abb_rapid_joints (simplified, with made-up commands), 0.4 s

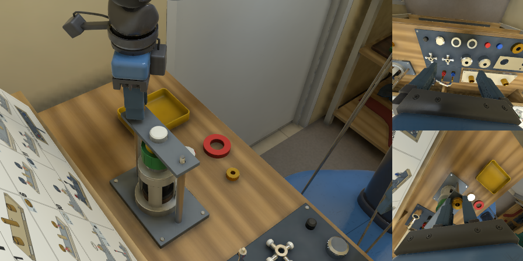R joints -4 48 52 0 -100 -140, 692 -171 201, 0 0 -100, -58 -81 0, 25. L joints 1 0 123 0 -107 -1, 467 221 184, 28 0 -96, 0 100 0, 94. Torso joints 757. Base. Camera 916 297 703, -41 -54 -73, -84 54 6
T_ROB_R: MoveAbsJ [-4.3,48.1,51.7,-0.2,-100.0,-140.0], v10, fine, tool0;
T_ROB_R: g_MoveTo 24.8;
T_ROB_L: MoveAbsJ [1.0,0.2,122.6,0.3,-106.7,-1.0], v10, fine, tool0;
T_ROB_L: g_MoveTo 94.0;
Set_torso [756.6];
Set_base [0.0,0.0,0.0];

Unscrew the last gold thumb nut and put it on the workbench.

T_ROB_R: MoveAbsJ [-4.3,48.2,52.2,-0.2,-100.6,-142.4], v10, fine, tool0;
T_ROB_R: g_MoveTo 14.2;
Set_base [-0.1,0.0,0.0];
